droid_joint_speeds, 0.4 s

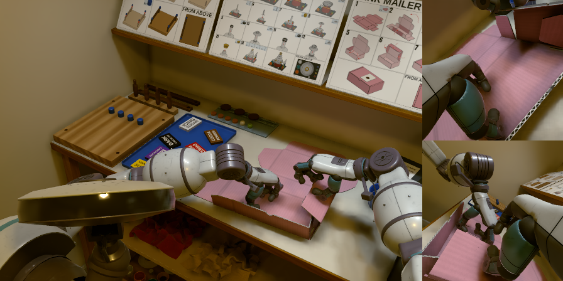R joints 117 46 -77 77 139 -65 -69, 831 -132 936, 1 44 -90, 2 90 44, 14, tips 24 35 132, 25 84 135, 8 54 93. L joints 98 29 -59 104 42 -81 44, 808 -5 822, 2 -3 -100, -95 30 -3, 24, tips 24 -27 133, 25 -90 135, 8 -54 93. Torso joints 282. Base. Camera -223 -468 1852, 69 44 -57, 54 -84 0

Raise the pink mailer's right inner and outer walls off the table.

[0.00, 0.00, -0.02, 0.00, 0.02, 0.02, -0.01, 0.86, -0.001, -0.006, 0.001, 0.000, 0.000, 0.000, 0.000, 0.000, 0.000, 0.00, 0.00, 0.00, 0.00, 0.00, 0.00, 0.00, 0.76, 0.002, 0.006, -0.001, 0.000, 0.000, 0.000, 0.000, 0.000, 0.000, 0.001, 0.000, 0.000, 0.000]
